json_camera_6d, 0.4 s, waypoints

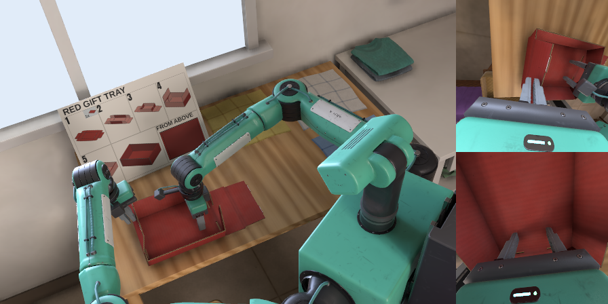R -90 197 1574, 9 68 72, -37 -65 66, 60. L -273 183 1455, 31 58 75, 87 -50 2, 6. Base. Camera 2040, -9 -68 -72
{"right": {"position": [-0.090, 0.197, 1.574], "rotation": [-0.925, 0.329, -0.192, -0.369, -0.651, 0.664], "gripper": 0.060}, "left": {"position": [-0.273, 0.183, 1.455], "rotation": [-0.386, -0.646, 0.658, 0.868, -0.495, 0.024], "gripper": 0.006}, "base": [0.000, 0.000, 0.000]}

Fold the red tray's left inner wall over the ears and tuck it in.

{"right": {"position": [-0.089, 0.203, 1.580], "rotation": [-0.924, 0.331, -0.190, -0.369, -0.646, 0.668], "gripper": 0.060}, "left": {"position": [-0.262, 0.185, 1.465], "rotation": [-0.385, -0.647, 0.658, 0.901, -0.417, 0.118], "gripper": 0.033}, "base": [0.000, 0.000, 0.000]}
